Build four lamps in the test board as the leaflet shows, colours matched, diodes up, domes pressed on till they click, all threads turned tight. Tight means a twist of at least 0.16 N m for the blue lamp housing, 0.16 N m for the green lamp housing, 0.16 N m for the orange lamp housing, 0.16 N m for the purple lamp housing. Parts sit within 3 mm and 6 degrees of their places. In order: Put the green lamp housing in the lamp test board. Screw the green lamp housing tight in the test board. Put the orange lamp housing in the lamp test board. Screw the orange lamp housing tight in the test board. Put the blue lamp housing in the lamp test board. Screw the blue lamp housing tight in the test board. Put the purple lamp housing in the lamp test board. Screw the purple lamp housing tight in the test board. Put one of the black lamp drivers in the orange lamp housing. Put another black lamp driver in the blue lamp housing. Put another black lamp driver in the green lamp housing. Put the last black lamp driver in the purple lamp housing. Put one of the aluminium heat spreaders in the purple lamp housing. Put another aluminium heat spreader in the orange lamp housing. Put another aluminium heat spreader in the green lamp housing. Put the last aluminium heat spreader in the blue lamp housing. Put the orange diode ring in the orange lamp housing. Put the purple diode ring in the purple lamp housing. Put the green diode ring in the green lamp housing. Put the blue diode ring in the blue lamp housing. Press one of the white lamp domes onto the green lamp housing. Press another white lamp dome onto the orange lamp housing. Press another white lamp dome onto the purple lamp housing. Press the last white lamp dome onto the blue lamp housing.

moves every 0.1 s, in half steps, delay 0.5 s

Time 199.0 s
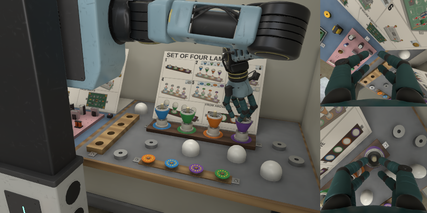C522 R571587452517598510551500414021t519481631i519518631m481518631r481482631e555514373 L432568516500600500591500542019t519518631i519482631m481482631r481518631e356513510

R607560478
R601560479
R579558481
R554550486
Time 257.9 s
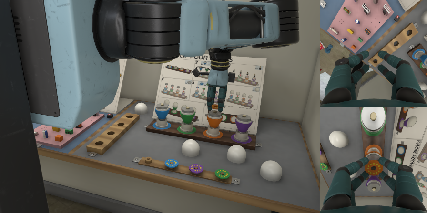C522 R551587463501600500534500594020t518482631i519519631m481520630r481481631e559512389 L436568466500600500591500542019t519518631i519482631m481482631r481518631e360512460

hold
R498508498
R498516498
R500522498500500502500
R500522498
R500516498
R498508498
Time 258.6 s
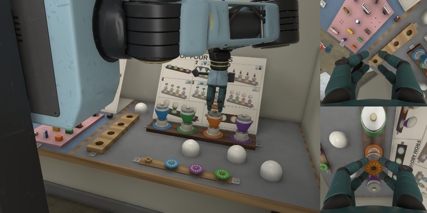C522 R551587463501600500534500594020t518482631i519519631m481520630r481481631e559512389 L436568466500600500591500542019t519518631i519482631m481482631r481518631e360512460

hold
hold
hold
Rt500502499i500497499m500498499r500503499
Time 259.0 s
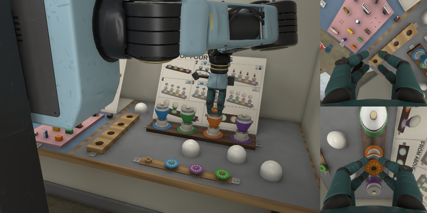C522 R551591463500600500534501594020t518482631i519519631m481520630r481481631e559514389 L436568466500600500591500542019t519518631i519482631m481482631r481518631e360512460

Rt500501500i500501500m500501500r500499500
Rt500498500i500502500m500502500r500498500
Rt500495500i500504500m500504500r500496500
Rt500491500i500507500m500507500r500493500
Rt500491500i500508500m500508500r500492500
Rt500495500m500503500r500495500
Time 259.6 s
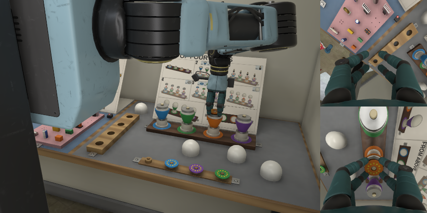C522 R551591463500600500534500594021t518482631i519519631m481521630r481481631e559514389 L436568466500600500591500542019t519518631i519482631m481482631r481518631e360512460

Rt500499500i500502500r500498500
hold
hold
R496474496
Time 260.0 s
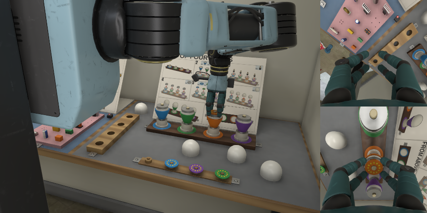C522 R551591463500600500534500594035t518474631i519525631m481527630r481475631e559514389 L436568466500600500591500542019t519518631i519482631m481482631r481518631e360512460

R494454485t500498500i500502500m500502500r500498500
R479452451
R465470416
R454492388500500500500
R449510380e528496413 Le502500502
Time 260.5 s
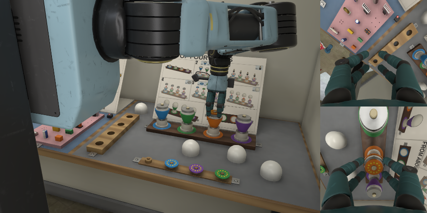C522 R551590462500600500534500594038t518473631i519527631m481527630r481473631e559514389 L436568466500600500591500542019t519518631i519482631m481482631r481518631e360512460

R447520375
R445524375
R445524375
R445526377
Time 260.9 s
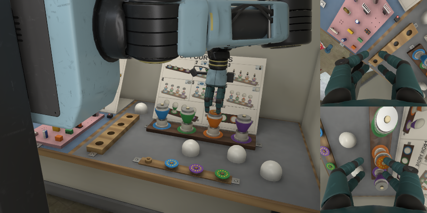C522 R546584451500600501534499594042t518471631i519529631m481529630r481471631e564511378 L436568466500600500591500542019t519518631i519482631m481482631r481518631e360512460

R447536381
R452548390
R465558418
R477558449
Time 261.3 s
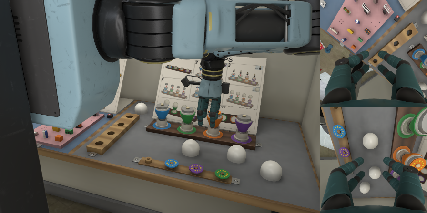C522 R536588427501600501534499594042t518471631i519529631m481529630r481471631e567512362 L436568466500600500591500542019t519518631i519482631m481482631r481518631e360512460

R489540477500498500500
R495520491500498500500
hold
hold
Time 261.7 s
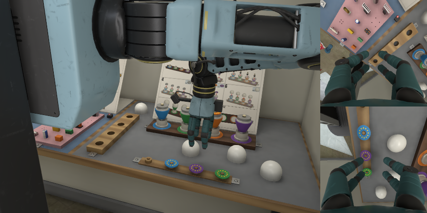C522 R529596411500600501534499594042t518471631i519529631m481529630r481471631e567515350 L436568466500600500591500542019t519518631i519482631m481482631r481518631e360512460

hold
hold
hold
hold
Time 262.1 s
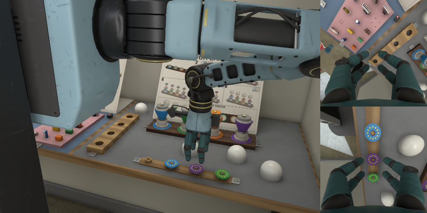C522 R528601409500600500533500594042t518471631i519529631m481529630r481471631e567516349 L436568467500600500591500542019t519518631i519482631m481482631r481518631e360512460

R498514498
R498528496
R498544496
R500550496
R498548498
R498542498500500500500e501506526
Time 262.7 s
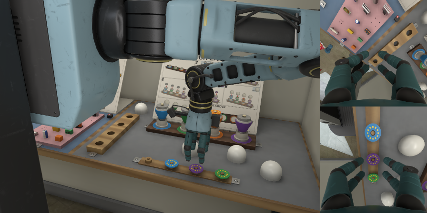C522 R528601409500600500533500594042t518471631i519529631m481529630r481471631e567516350 L436568466500600500591500542019t519518631i519482631m481482631r481518631e360512460

R498526498
hold
hold
Rt500506500i500495500m500495500r500505500
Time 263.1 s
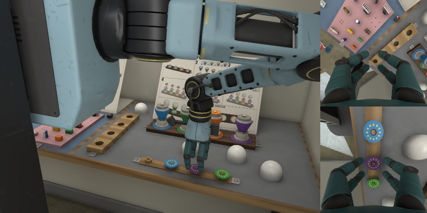C522 R528610409500600500533500594042t518471631i519529631m481529630r481471631e567518353 L436568466500600500591500542019t519518631i519482631m481482631r481518631e360512460

Rt500512500i500488500m500489500r500511500
Rr500511500
Rt500501500i500498500m500498500r500502500
Rt500503499i500494499m500495499r500506499
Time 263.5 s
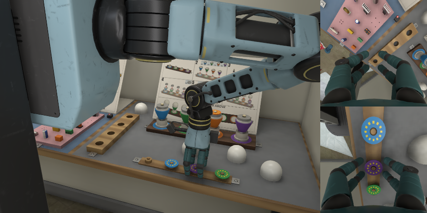C522 R528613408500600500533500594042t518471631i519529631m481529630r481471631e567518356 L436568466500600500591500542019t519518631i519482631m481482631r481518631e360512460

Ri500495498m500495498
Rt500505499m500494499
hold
Rr500505498
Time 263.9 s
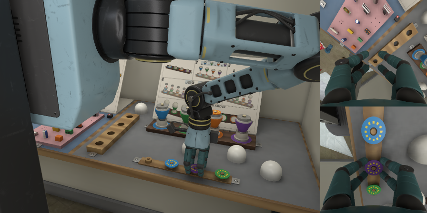C522 R528613408500600500533500594023t518481631i519520631m481521631r481479631e567518356 L436568466500600500591500542019t519518631i519482631m481482631r481518631e360512460

Ri500496499
hold
Rm500495499r500504499
hold
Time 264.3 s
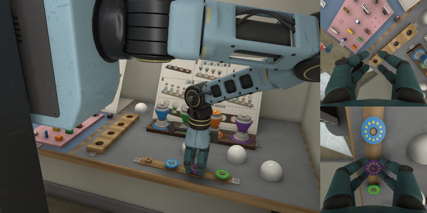C522 R528613408500600500533500594021t519482630i519519630m481519630r481480631e567518356 L436568466500600500591500542019t519518631i519482631m481482631r481518631e360512460

R498492498
R500480500
R507466507500502500500
R518456518
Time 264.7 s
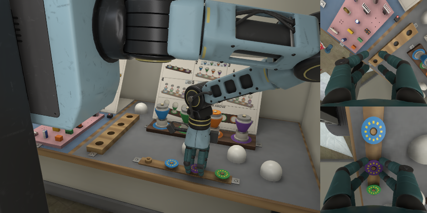C522 R528613408500600500533500594021t519482631i519519630m481520631r481481630e567518356 L436568466500600500591500542019t519518631i519482631m481482631r481518631e360512460

R540448541500506500500
R560446559500506500500
R574444573500508500500
R578446577500508500500
R579446581500510500500
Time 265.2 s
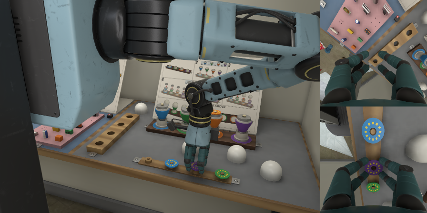C522 R529609409500600500534500594021t519482631i519519630m481520631r481481630e567517353 L436568466500600500591500542019t519518631i519482631m481482631r481518631e360512460

R579446581500510498500
R580446579500510498500
R580446579500510498500e496482554
R580448579502510498500e495480560 Le500504502
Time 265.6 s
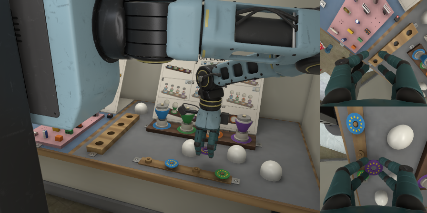C522 R540600419500600500537500593021t519482631i519519630m481520631r481481630e567515355 L436568466500600500591500542019t519518631i519482631m481482631r481518631e360512460

R580450579502508498500
R580458579502508498500
R576470577500508498500
R558500559500508498500
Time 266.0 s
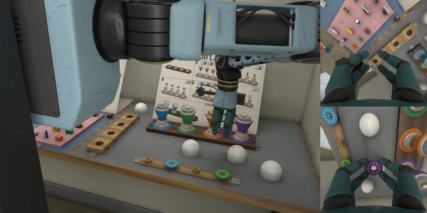C522 R554591434499600499543501590021t519482631i519519630m481520631r481481630e567512363 L436568466500600500591500542019t519518631i519482631m481482631r481518631e360512460

R536526536
R517528514
R506518503
hold
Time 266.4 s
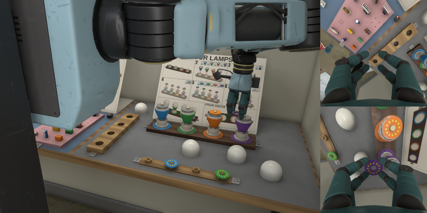C522 R568583448499600499547501588021t519482631i519519630m481520631r481481630e565510375 L436568466500600500591500542019t519518631i519482631m481482631r481518631e360512460

hold
hold
R498508498502500498500
R498516496
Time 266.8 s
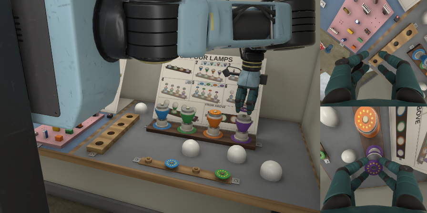C522 R575586454499600499550501587021t519482631i519519630m481520631r481481630e563512381 L436568467500600500591500542019t519518631i519482631m481482631r481518631e360512460

R498522496
R498522498
R498516498
hold
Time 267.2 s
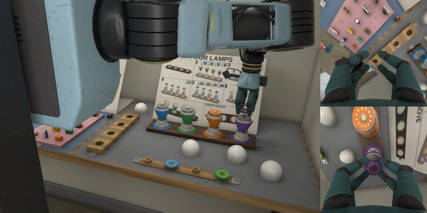C522 R575587454500600500550500587021t519482631i519519630m481520631r481481630e563512381 L436568466500600500591500542019t519518631i519482631m481482631r481518631e360512460

hold
hold
hold
Ri500496499r500504499
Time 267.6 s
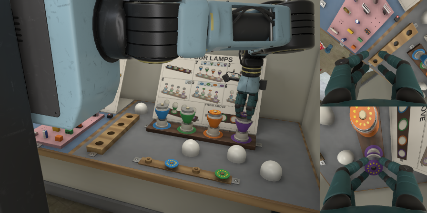C522 R575590454500600500550500587021t519482631i519519630m481520631r481481630e563514381 L436568466500600500591500542019t519518631i519482631m481482631r481518631e360512460

Rt500501500i500499500m500498500r500502500
Rt500499500i500501500m500501500r500499500
Rt500497500i500503500m500503500r500497500
Rt500495500i500505500m500505500r500495500
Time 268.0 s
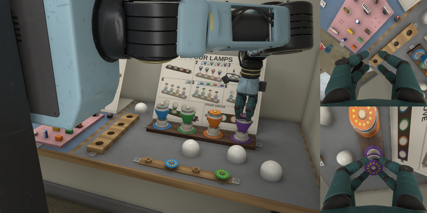C522 R575591454500600501550499587021t519482630i519519630m481519631r481481630e563514381 L436568466500600500591500542019t519518631i519482631m481482631r481518631e360512460

Rt500492500i500507500m500507500r500493500
Rt500492500i500508500r500495500
Ri500504500m500503500
Rt500498500
hold
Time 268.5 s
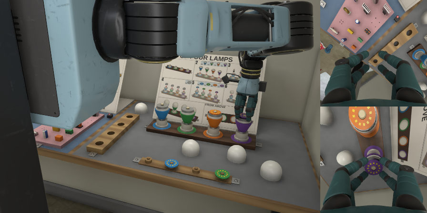C522 R575591454500600500550500587026t519479630i519522631m481522631r481478631e563514381 L436568466500600500591500542019t519518631i519482631m481482631r481518631e360512460

hold
R496474496
R489452487500498500500t500499500i500501500m500502500r500498500
R473452455500496500500
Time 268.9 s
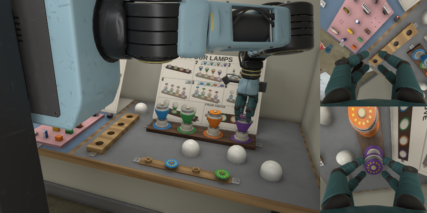C522 R575591454500600500550499587039t519472630i519528631m481527631r481473631e563514381 L436568466500600500591500542019t519518631i519482631m481482631r481518631e360512460

R455468420498492500500
R441492393498490500500
R435510382498488502500
R433520380498488502500
R433524382498488502500
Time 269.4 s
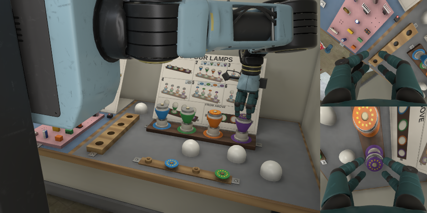C522 R573586452500600501549499587040t519472630i519528631m481528631r481472631e564512377 L436568467500600500591500542019t519518631i519482631m481482631r481518631e360512460

R431524382498488502500
R431526382498488502500
R434534384498488502500
R440546393498490502500
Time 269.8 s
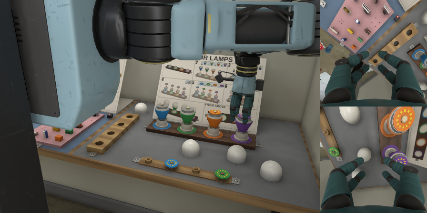C522 R563586433501600501543499590041t519471630i519528631m481529631r481472631e567512358 L436568466500600500591500542019t519518631i519482631m481482631r481518631e360512460

R454556422498492502500
R471558453
R486542478
hold
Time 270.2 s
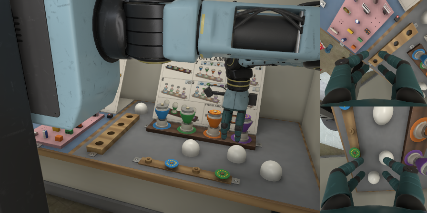C522 R550592411501600501536499593041t519471630i519528631m481529631r481472631e565514341 L436568466500600500591500542019t519518631i519482631m481482631r481518631e360512460

hold
hold
hold
hold
